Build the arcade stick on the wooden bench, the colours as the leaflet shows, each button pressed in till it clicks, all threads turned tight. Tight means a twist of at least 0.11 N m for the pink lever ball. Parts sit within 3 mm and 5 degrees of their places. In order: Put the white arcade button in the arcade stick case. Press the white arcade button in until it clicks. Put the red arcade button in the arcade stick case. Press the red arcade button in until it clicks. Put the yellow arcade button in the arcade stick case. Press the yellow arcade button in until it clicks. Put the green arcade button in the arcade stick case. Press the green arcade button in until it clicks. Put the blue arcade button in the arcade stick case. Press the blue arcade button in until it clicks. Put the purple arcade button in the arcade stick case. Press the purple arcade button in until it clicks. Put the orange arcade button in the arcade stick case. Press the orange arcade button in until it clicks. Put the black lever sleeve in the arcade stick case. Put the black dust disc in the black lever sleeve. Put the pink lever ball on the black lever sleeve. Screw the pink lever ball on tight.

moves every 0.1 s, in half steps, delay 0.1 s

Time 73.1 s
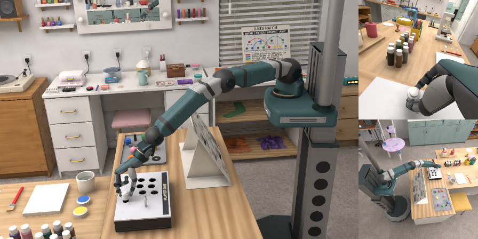C524 R439701541499588453400504508012t515528624i515565625m507545563e538615604

R502502499
hold
hold
hold
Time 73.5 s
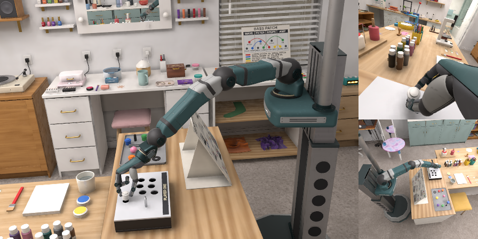C524 R439701541496588453400498506012t515528624i515565625m507545563e538614604

R500502500500500500500
R503504501
R503506501
R500506500
R500510500
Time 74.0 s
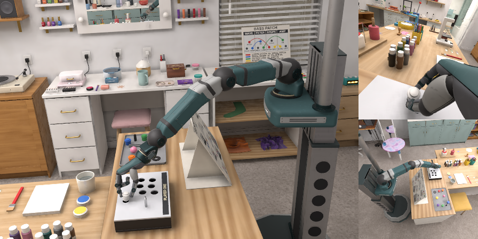C524 R439702541496588453400498506012t515528624i515565625m507545563e538614604

R500512500
hold
hold
hold
